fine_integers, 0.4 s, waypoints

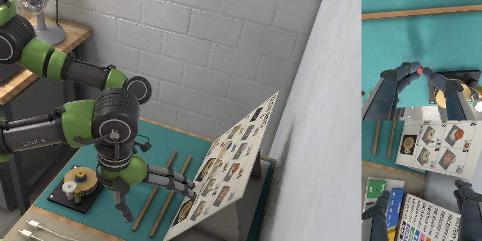R 639 -47 227, 59 19 -78, 75 23 62, 126, tips 0 -75 146, 12 74 147, -12 74 147. L 477 186 43, 0 -1 -100, -26 -97 1, 5, tips 0 10 146, 12 -11 146, -12 -11 147. Camera 736 -551 854, -11 77 -62, 97 23 11
63943,-4742,22704,15653,21360,7505,12610,0,-7487,14558,1152,7368,14672,-1152,7368,14672,47730,18622,4294,31087,-4081,-8,454,0,1035,14556,1151,-1145,14646,-1152,-1113,14655

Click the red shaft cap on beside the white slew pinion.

63951,-4777,22684,15652,21359,7503,12610,0,-7483,14560,1151,7361,14675,-1151,7361,14675,43233,13096,9703,31175,-4094,26,56,0,631,14309,1152,-791,14503,-1151,-782,14512
